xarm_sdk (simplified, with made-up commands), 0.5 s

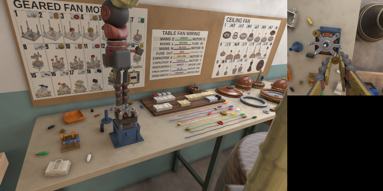R 352 449 210, 2 -3 -100, -84 -55 0, 18. Camera -174 368 459, 91 -1 -41, 1 -100 4
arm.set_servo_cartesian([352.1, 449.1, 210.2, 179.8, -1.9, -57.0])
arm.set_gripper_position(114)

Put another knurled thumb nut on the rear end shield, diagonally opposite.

arm.set_servo_cartesian([351.7, 448.1, 200.7, 180.0, -1.6, -57.0])
arm.set_gripper_position(0)
